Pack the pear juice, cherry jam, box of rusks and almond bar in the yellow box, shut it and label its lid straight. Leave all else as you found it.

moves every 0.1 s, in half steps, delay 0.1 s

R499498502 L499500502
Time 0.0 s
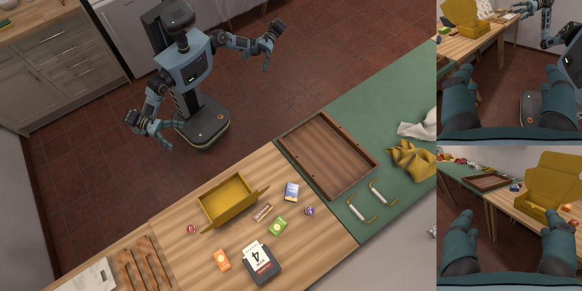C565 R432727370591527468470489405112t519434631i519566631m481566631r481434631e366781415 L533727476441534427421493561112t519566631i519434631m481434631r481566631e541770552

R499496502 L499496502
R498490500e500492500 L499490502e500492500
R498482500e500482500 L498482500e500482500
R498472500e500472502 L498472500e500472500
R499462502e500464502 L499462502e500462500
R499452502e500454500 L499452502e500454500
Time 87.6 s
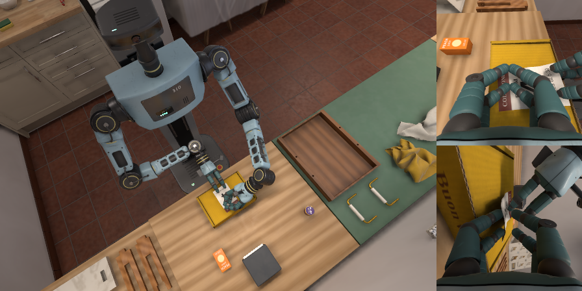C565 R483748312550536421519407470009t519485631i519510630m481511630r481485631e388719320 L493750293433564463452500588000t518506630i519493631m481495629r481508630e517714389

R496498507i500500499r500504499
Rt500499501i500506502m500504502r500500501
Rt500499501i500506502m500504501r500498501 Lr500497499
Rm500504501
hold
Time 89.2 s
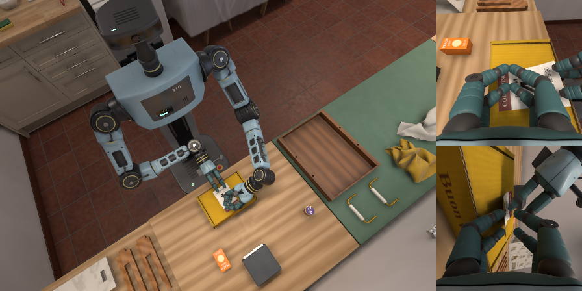C565 R483748312550536421519407470014t519485631i519515631m481515631r481485631e388719321 L493750293433564463452500588000t518506630i519493630m481495629r481508630e517714389

R482496519500500502500 Lr500498499
R463490518507500504500 L499498502t500500499i500502499m500499500r500499499
R443480502516500513500 L496482507t500506501i500495501m500493502r500506501
R429472472525498518500e434468461 L487470522t500513501i500488501m500486502r500512501
R422468445533498523500e425450447 L471464542t500514501i500486501m500485502r500513501
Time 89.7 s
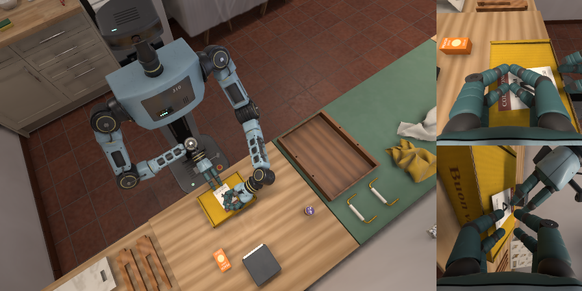C565 R476746314549543424523410464014t519485631i519515631m481515631r481485631e381718319 L492749294433564463452500588002t518509630i519491630m481491630r481510630e517715390

R425470422537500526500 L463472557500502500500t500509501m500490501
R431476408537502526500 L463482557i500495500r500504500
R443482413534502522500 L470494547m500499500
R451486430529502517500 L483508529502500501500t500499500
R464490455521502511500 L489518515503500503500i500501500
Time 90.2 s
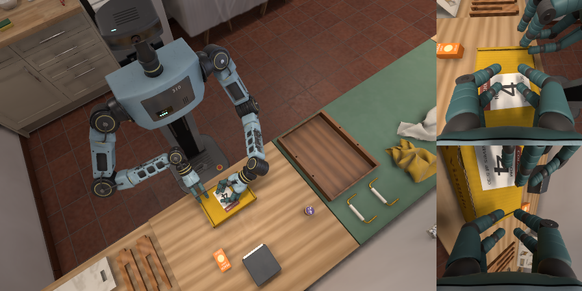C565 R461742297539569439538427443014t519485631i519515631m481515631r481485631e366705308 L486745304433565463452500588025t518521632i519479631m481479631r481521631e518719400

L496524507m500501500
R492498494505502503500 L497524505503502503500r500499501
L499524504t500499500i500501500
L501520504502500501500m500501500r500499500
L500512502
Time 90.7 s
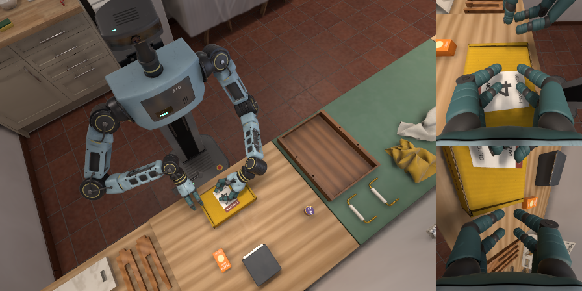C565 R458741293536575444540433437014t519485631i519515631m481515631r481485631e364703307 L485750305431564465453497588023t518520631i519481631m481480631r481520631e517719401

hold
hold
hold
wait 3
L497504505497500497500
L496504507485500491500
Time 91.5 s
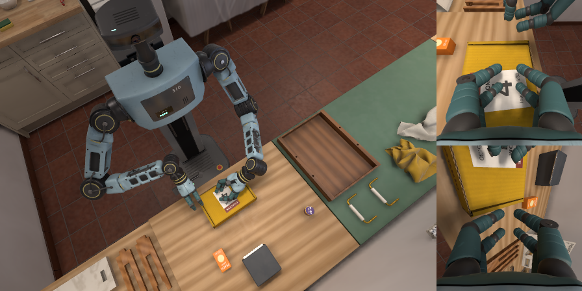C565 R458741293536574444540433437014t519485631i519515631m481515631r481485631e364703307 L485750305432564465452498588022t518519631i519481631m481481631r481519631e517719401

L496504507483500488500
L498502507485500491500
hold
L500502502
hold
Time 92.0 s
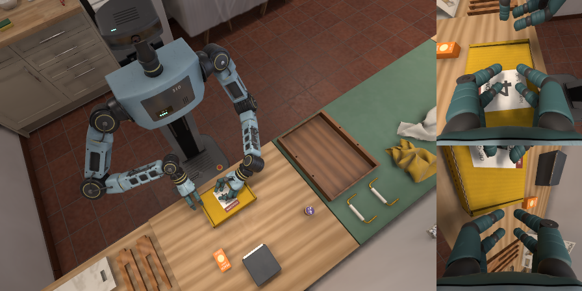C565 R458741293536574444540433437014t519485631i519515631m481515631r481485631e364703307 L485750306435564459453508588022t518519631i519481631m481481631r481519630e516721405

hold
Lr500500501
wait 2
L500506502r500501501
L500508500
L500510500
hold
R500500500
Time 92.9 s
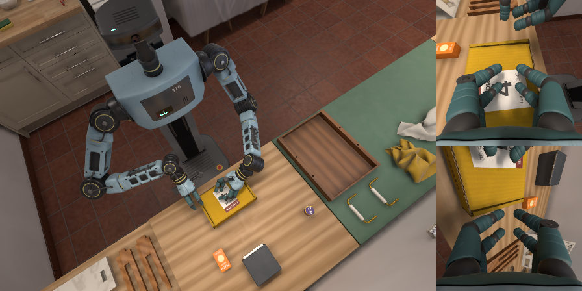C565 R458741294536574443540433437014t519485631i519515631m481515631r481485631e364703307 L485750306435564459452508588022t518519631i519481631m481481631r481518631e516721404

hold
hold
L500488502
L502468501500500498500t500505500i500495500m500495500r500508502
L512444507t500509500i500491500m500491500r500513501
R503498503 L527430516500498498500r500509500
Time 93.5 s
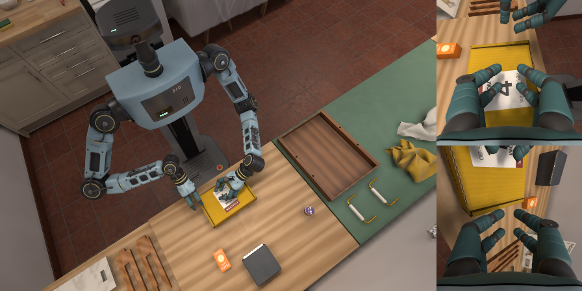C565 R458742293536575444540433437014t519485631i519515631m481515631r481485631e364703307 L485746306435565459452508588030t518523632i519477631m481477631r481524632e517720404

R519500503 L556432535r500504499
R546504501e548514494 L585440551
R578508497500502500500e581522494 L604448560
R604508496 L611454563
R621508496502502500500 L610454561
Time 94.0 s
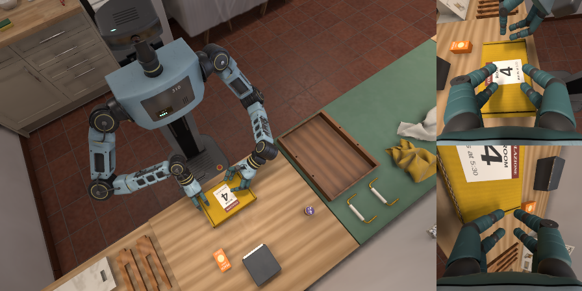C565 R469743292535575443539433437014t519485631i519515631m481515631r481485631e376706307 L502734315436565458451508587040t518528632i519472631m481472631r481528631e526716412

R626506501 L603454559500502502500
R620508503 L582458547
R609512506500498498500 L560466534
R575524504498496499500e569500513 L534478518500502500500
R540532502
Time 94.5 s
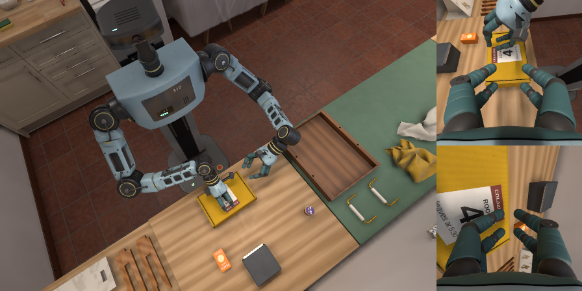C565 R494746293535575444539434436014t519485631i519515631m481515631r481485631e399709310 L519726324436564459452508587040t518528632i519472631m481472631r481528631e533711417

R513538501
R500536502
R498526500
hold
R498506500
